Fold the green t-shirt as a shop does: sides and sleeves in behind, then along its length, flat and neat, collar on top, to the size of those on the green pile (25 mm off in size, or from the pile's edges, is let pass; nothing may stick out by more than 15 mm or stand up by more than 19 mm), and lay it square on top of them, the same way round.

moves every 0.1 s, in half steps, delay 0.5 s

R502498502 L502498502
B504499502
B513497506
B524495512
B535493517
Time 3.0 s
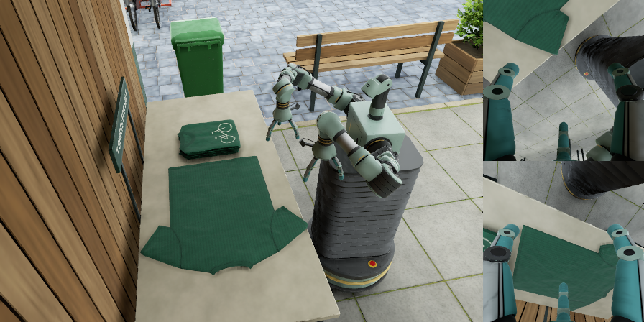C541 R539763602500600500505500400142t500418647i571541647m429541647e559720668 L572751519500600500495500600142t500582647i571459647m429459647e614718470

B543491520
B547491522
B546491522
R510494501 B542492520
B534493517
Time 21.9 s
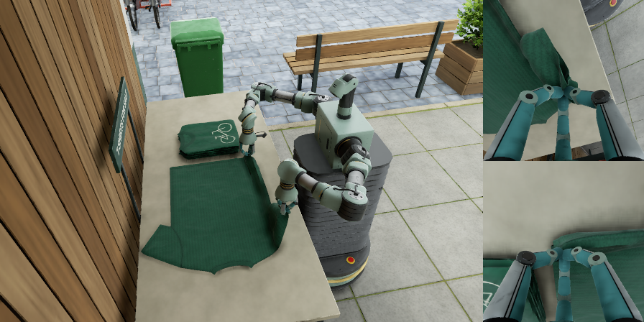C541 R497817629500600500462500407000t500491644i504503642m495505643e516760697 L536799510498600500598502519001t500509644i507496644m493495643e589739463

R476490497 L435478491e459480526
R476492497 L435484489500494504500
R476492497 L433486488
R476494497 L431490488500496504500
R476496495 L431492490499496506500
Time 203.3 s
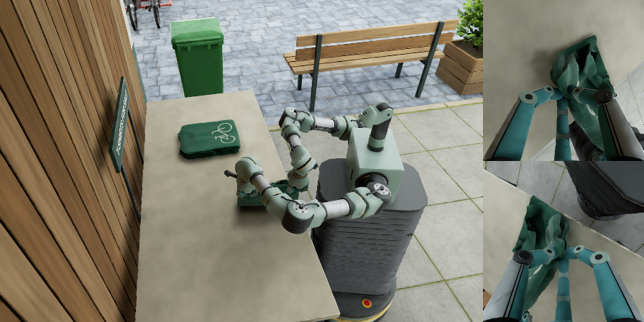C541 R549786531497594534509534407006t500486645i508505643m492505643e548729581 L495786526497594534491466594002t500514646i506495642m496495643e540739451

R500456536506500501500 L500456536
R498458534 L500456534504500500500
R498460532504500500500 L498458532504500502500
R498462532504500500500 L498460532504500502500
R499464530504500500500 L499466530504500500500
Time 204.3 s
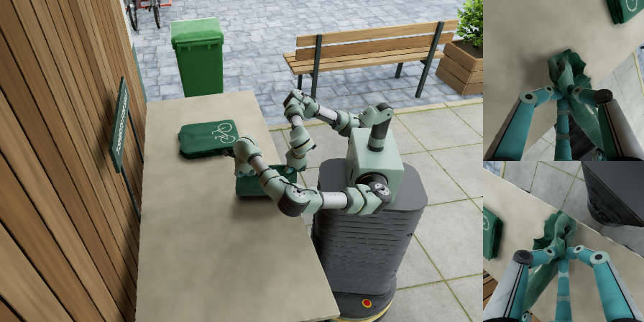C541 R547769546496592540509540409005t500486645i508505643m492505643e555713592 L494769541496592540491460591002t500514646i506495642m496495643e538731463

hold
hold
hold
hold
L504498502
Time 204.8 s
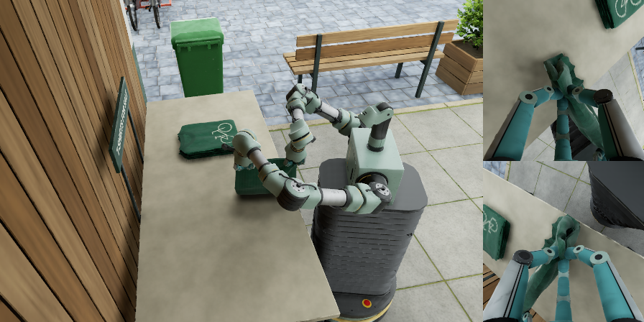C541 R547764550496591541509542410005t500486645i508505643m492505643e557708595 L493764545496591542491458590002t500514646i506495642m496495643e538728467

R504494500 L504494502
R504486500e494496499 L504486502e497488506
R502470500e494480501 L504470500e497474506
R502454502e496462502 L504452500e497456506
R502440502e502446500 L504438500e499446508
R504436502e504442500 L504434502e499442508
R504436502e502442500 L504436502e499444508
R504440502e500444500 L502440502e497446508
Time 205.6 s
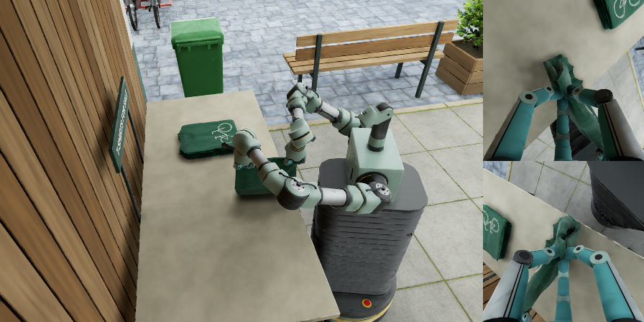C541 R547763550496591542509542410005t500486645i508505643m492505643e558707595 L493763545496591542491458590002t500514646i506495642m496495643e538728467

R502440502e500444500 L502438502e497446508
R502444502e498446500 L502442502e497448506
R502442502e498446500 L504440502e497446506
R504442502e496448500 L504444502e498448504
R504440502e498446500 L504440500e497446506
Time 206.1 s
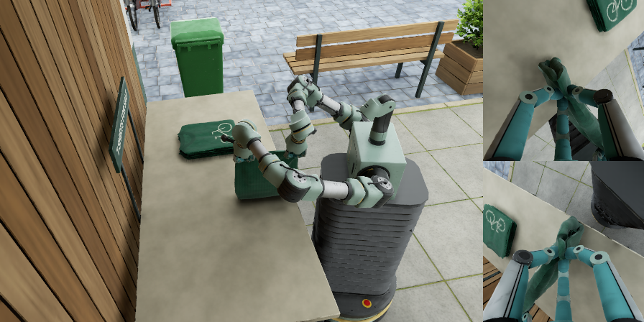C541 R547753550496591542509542410005t500486645i508505643m492505643e558698595 L493753545496591542491458590002t500514646i506495642m496495643e538717468

R504442500e498448500 L504444500e497448506
R504444500e498448500 L504444500e497448506
R504450502e496452500 L504450502e496452504
R504460502e492460501 L504458502e496458504
Re492476501
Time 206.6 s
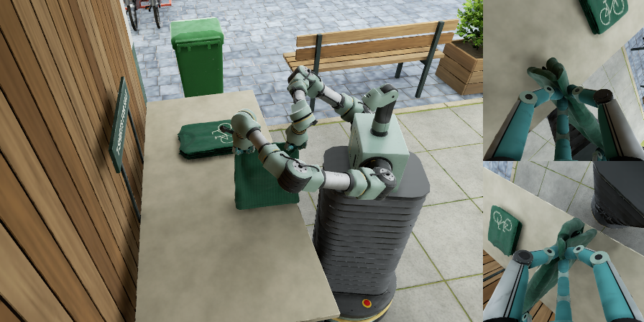C541 R547741550496591542509542410005t500486645i508505643m492505643e558687595 L493741545496591542491458590002t500514646i506495642m496495643e538706468

hold
hold
hold
hold
hold
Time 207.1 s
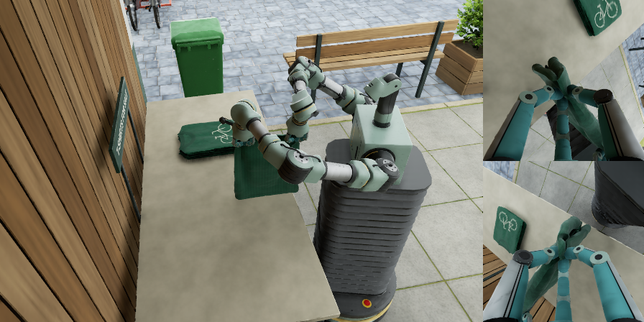C541 R547731550496591542509542410005t500486645i508505643m492505643e558676595 L493731545496591542491458590002t500514646i506495642m496495643e538696467

hold
hold
hold
hold
hold
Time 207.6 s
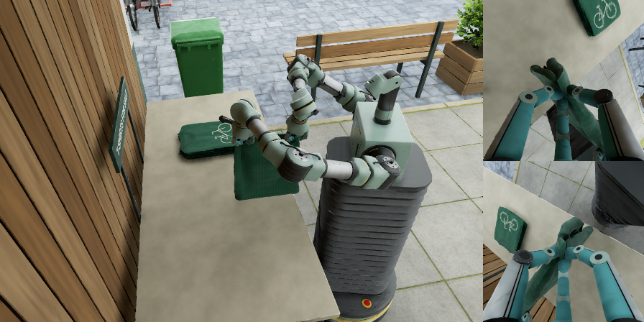C541 R547730550496591542509542410005t500486645i508505643m492505643e557675595 L493730545496591542491458590002t500514646i506495642m496495643e538694467

hold
hold
hold
hold
hold
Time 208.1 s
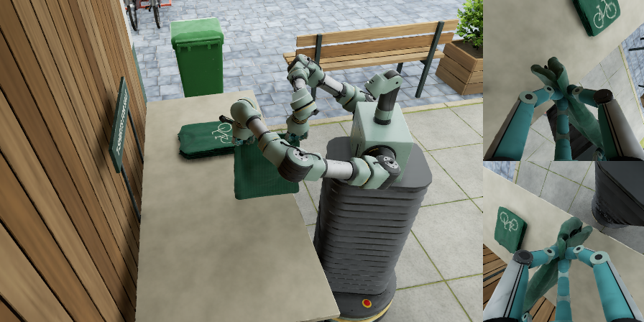C541 R547730550496591542509542410005t500486645i508505643m492505643e557675595 L493730545496591542491458590002t500514646i506495642m496495643e538694467

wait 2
R504496504500498500500 L502496500500496500500
R501496508500496500500 L500496498500494500500
R499494510500494500500 L500494496500492500500
R499494512500492500500 L500494496500492500500
R496494514500490502500i475485479 L498494496500490500500
R496494518500488502500 L498494496500488500500
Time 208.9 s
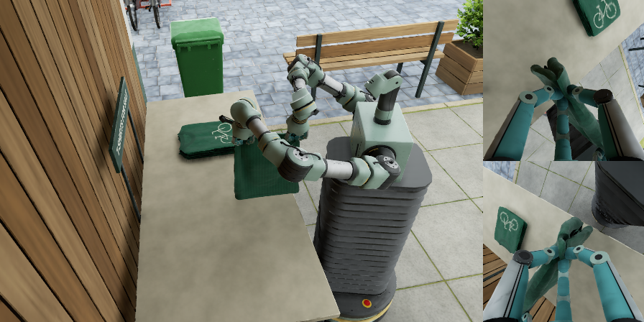C541 R547730550496591542509542410005t500486645i508505643m492505643e557675595 L493730545496591542491458590002t500514646i506495642m496495642e538694467

R494494519500488500500 L499492494500486500500
R494492521500486500500 L499492492500486500500
R492492521500484500500 L499492492500484500500
R491492523500482500500 L497492490500482500500
R489492525500480500500 L497492490500480500500
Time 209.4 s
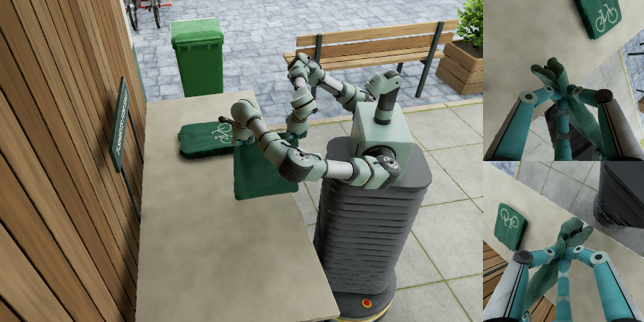C541 R546730552494591542513542410005t500486645i508505643m492505643e558674597 L492730544494591542486458590002t500514646i506495642m496495642e538694466

R489492527500480500500 L497490490500480502500
R487492527500478500500 L499490490500478502500
R485492528500478500500 L499490488500478500500
R485490528500476500500 L499490488500476500500
R481490530500476500500 L499490488500476500500
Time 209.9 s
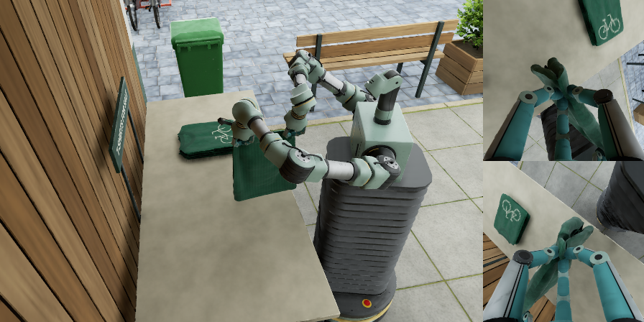C541 R543729556489591541523542412005t500486645i508505643m492504643e559673601 L491729542490591541477458588002t500514646i506495642m496496642e539694465

R481490530500474500500 L501490488500474500500
R478490532500474500500 L501490488500474500500
R476490532500472502500 L504490486500472500500
R474490533500472502500 L503490488500472500500
R474490533500472502500 L503488488500472500500
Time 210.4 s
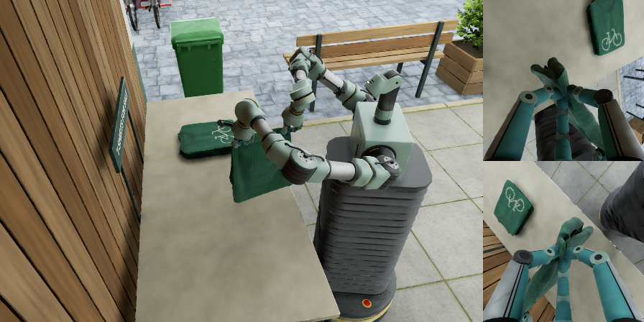C541 R540728561484591538536542417005t500486645i507505643m491504643e560672607 L490728540483591539464458583002t500514646i506495642m496496642e540692462

R472490533502472500500 L503488488500472500500
R472490531502470500500 L505488489500470500500
R470490531500470500500 L505490489500470500500
R470488531500470500500 L507490489500470502500
R468488531500470500500 L507490491500470500500
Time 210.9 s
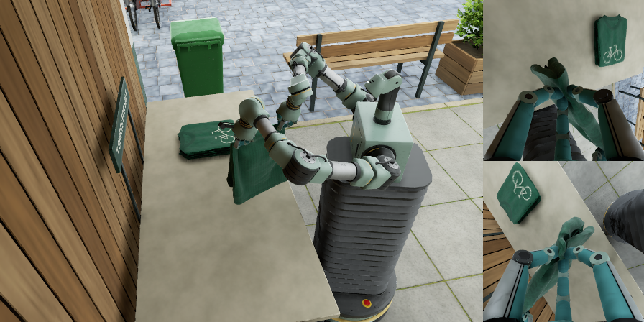C541 R535726567476591535550542424005t500486645i507504643m491504643e562671614 L490726537477591535449458575002t500514646i506495642m496496642e542691460

R467488528500470500500 L509488491500470500500
R467490528500470502500 L509488493500470500500
R467490526500472502500 L509488493500472500500
R467490526500472502500 L511490495500472500500
R467490524500472500500 L511490495500472500500
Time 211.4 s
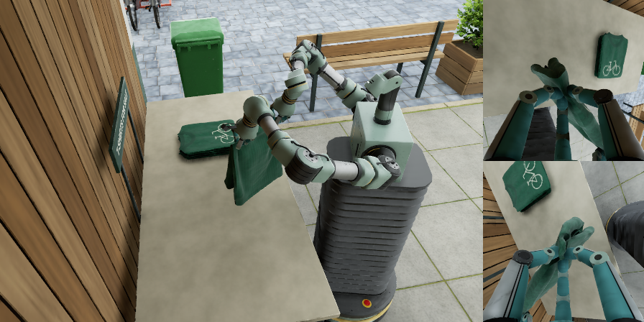C541 R528725572470591530564542436005t500486645i507504643m491504643e564671622 L490725534470591530435458564002t500514646i506495642m496496642e543689459

R465490522500472500500 L511490495500472500500
R467490522500474500500 L511490495500474500500
R467490520500474500500 L510490497500474500500
R468490518502474502500 L510490499500474500500
R470490517502476502500 L512490499500476500500
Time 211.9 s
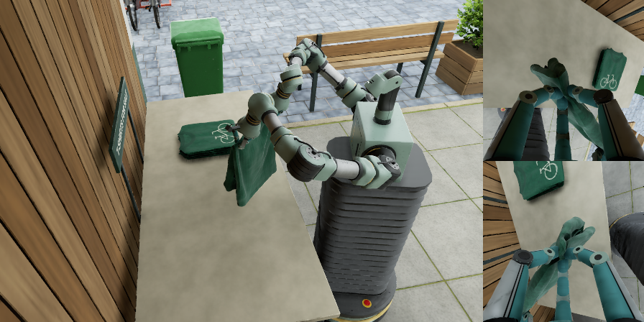C541 R521723577465591523575542450005t500486645i507504643m491504643e566673629 L491723532465591524424458550002t500514646i506495642m496496642e545686458

R470490517500476502500 L512490499498476500500
R472490515500478500500 L510490499498478502500
R472492513500480500500 L510492501500478500500
R475492511500480500500 L510492501500480500500
R477494509500482500500 L510492501500482500500
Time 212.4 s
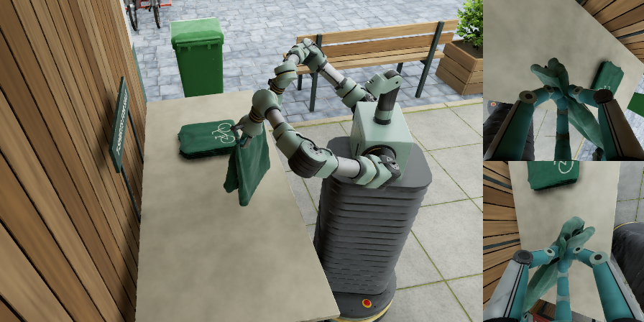C541 R514722581461591516583542464005t500486645i507504643m491504643e567675634 L492722532461591517416458535002t500514646i506495642m496496642e546683460

R479492510500482500500 L510492501500484500500
R481492508500484502500 L510492501500484500500
R483492508500486502500 L510492501500486500500
R485494506500488502500 L508494503500488500500
R487494505500488500500 L508494501500488500500
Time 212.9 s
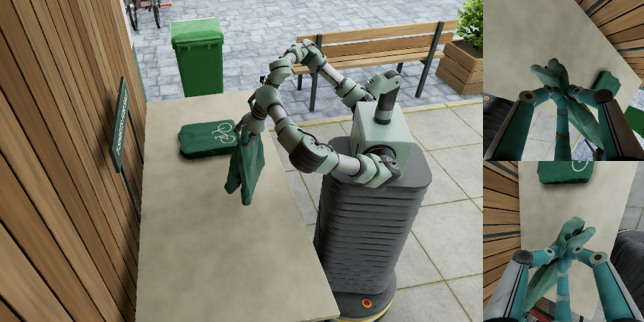C541 R508721584459591511588542476005t500487645i507504643m491504643e567677637 L494721531459591511412458523002t500514646i506495642m496496642e546681462

R490494503500490500500 L506496501500490500500
R490494503500492500500 L506494501500492502500
hold
L504496500
L504496500500498500500
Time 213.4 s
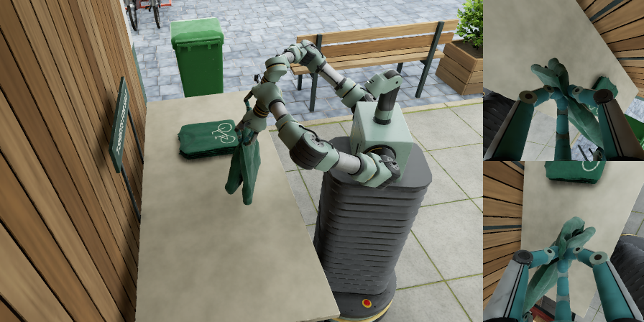C541 R503720585458591506589542485005t500487645i507504643m491504643e567678639 L495720532459591507410458514002t500514646i506495642m496496642e547679464

hold
hold
hold
hold
L502498498
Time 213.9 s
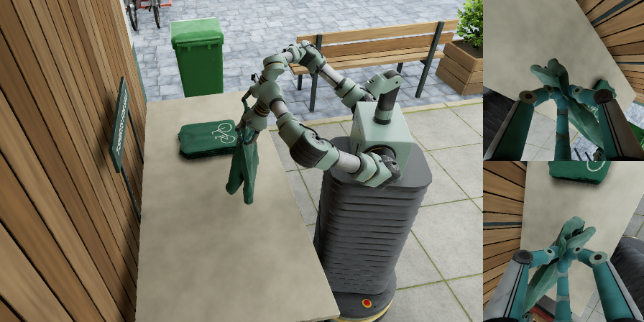C541 R501719585458591505590542489005t500487645i507504643m491504643e567679639 L495720532458591505410458510002t500514646i506495642m496496642e547678465

R504498498 L502498496
hold
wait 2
R504496498
hold
hold
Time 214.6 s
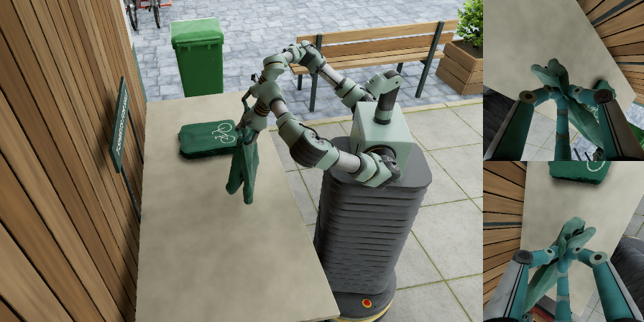C541 R501720586458591505590542489005t500487645i507504643m491504643e567679639 L495719532458591504410458510002t500514646i507495642m497496642e547678465

hold
B500498501
B501493502
B503487503
B505481504
R501500510 B506474506
B507468508
B508463509
